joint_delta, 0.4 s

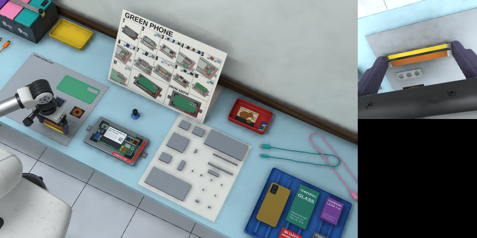R joints -93 93 79 128 80 97 143, 564 176 33, 0 0 -100, 0 100 0, 98. Torso joints 503. Base. Camera -40 -593 1627, 46 21 -86, 47 -88 4

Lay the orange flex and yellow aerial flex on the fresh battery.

R592534474515456496385495 B500500500
